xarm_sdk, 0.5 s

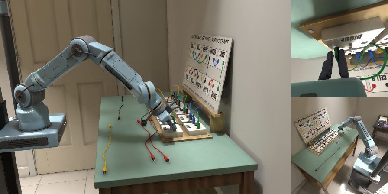R 708 -289 856, 58 1 -82, -1 100 1, 16. Base. Camera 468 -1476 1304, 11 96 -25, 99 -12 -6
arm.set_servo_cartesian([708.1, -288.6, 855.6, 179.2, 35.1, 180.0])
arm.set_gripper_position(186)
base.move(0.0, 0.0, 0.0)

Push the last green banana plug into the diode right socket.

arm.set_servo_cartesian([691.3, -287.1, 878.4, 178.9, 30.9, 179.8])
base.move(0.1, 0.0, 0.0)
